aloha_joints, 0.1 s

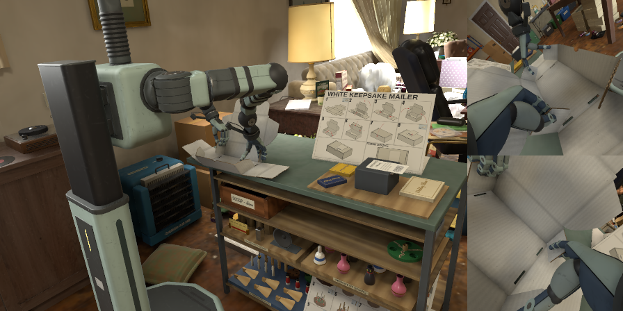R joints 92 27 64 97 48 20 -22, 500 -88 768, -25 14 -96, 97 3 -25, 81, tips 13 -24 96, 18 101 97, 3 103 97, -10 103 94. L joints 88 24 62 55 40 -45 -125, 552 137 785, -14 0 -99, -8 100 1, 0, tips 13 -34 104, 16 -43 104, 4 -44 106, -10 -44 102. Torso joints 700. Base. Camera -503 -949 1283, 68 65 -35, 66 -74 -9
[1.538, 0.421, 1.082, 0.965, 0.702, -0.788, -2.185, 0.00, 0.013, -0.034, 0.104, 0.016, -0.043, 0.104, 0.004, -0.044, 0.106, -0.010, -0.044, 0.102, 1.599, 0.473, 1.109, 1.687, 0.841, 0.341, -0.388, 1.00, 0.013, -0.024, 0.096, 0.018, 0.101, 0.097, 0.003, 0.103, 0.097, -0.010, 0.103, 0.094, 0.700, 0.000, 0.000, 0.000]

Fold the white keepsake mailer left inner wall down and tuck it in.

[1.538, 0.424, 1.083, 0.968, 0.703, -0.784, -2.182, 0.00, 0.016, -0.060, 0.092, 0.017, -0.030, 0.097, 0.004, -0.034, 0.100, -0.010, -0.039, 0.101, 1.598, 0.472, 1.109, 1.686, 0.844, 0.341, -0.385, 1.00, 0.013, -0.023, 0.096, 0.016, 0.103, 0.095, 0.004, 0.102, 0.098, -0.010, 0.103, 0.095, 0.700, 0.000, 0.000, 0.000]
